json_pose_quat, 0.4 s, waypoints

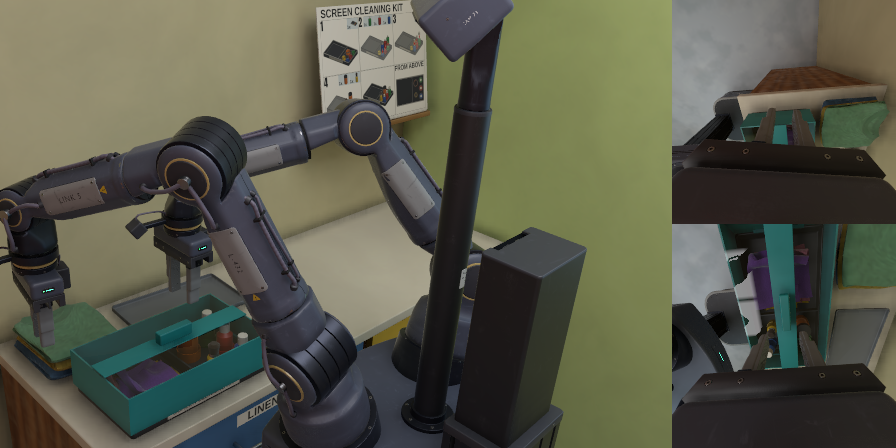R 394 191 191, 0 0 -100, 100 0 0, 44. L 421 437 192, 0 0 -100, 99 -17 0, 24. Base. Camera -550 848 854, 61 -68 -41, -72 -69 7
{"right": {"position": [0.394, 0.191, 0.191], "rotation": [0.000, -0.706, -0.709, -0.002], "gripper": 0.044}, "left": {"position": [0.421, 0.437, 0.192], "rotation": [0.001, 0.764, 0.645, -0.001], "gripper": 0.024}, "base": [0.000, 0.000, 0.000]}

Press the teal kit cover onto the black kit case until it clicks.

{"right": {"position": [0.384, 0.127, 0.236], "rotation": [0.001, -0.705, -0.709, -0.001]}, "left": {"rotation": [0.000, 0.764, 0.645, -0.001]}}
